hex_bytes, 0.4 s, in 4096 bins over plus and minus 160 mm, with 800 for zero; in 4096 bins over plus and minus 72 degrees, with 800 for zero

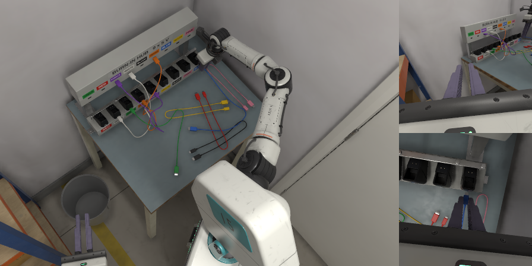R 165 1405 918, -13 98 15, 76 0 65, 12. L -241 1288 242, -18 17 97, 98 3 18, 16. Base. Camera 2254, 10 91 40, 99 -10 0

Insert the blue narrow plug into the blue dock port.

88280681D7FF8187FFFFF800800800800800800DF0800800800
